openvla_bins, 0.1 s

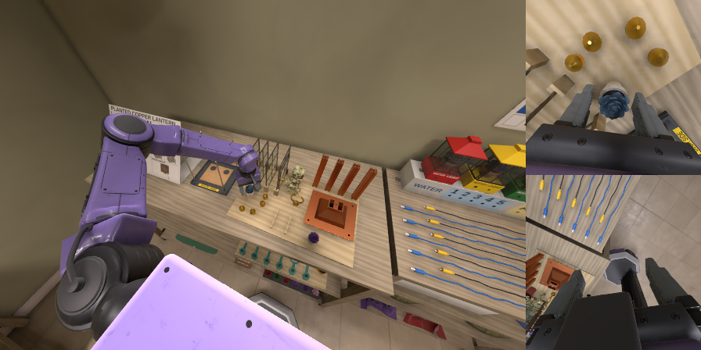R 611 127 276, 0 64 77, 32 72 -61, 94. L -59 68 787, 1 64 77, -96 22 -18, 59. Base. Head 26 50. Camera 693, 0 -64 -77

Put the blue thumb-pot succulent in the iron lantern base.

128 128 128 128 128 128 255 128 128 128 128 128 128 153 128 128 128 128 128
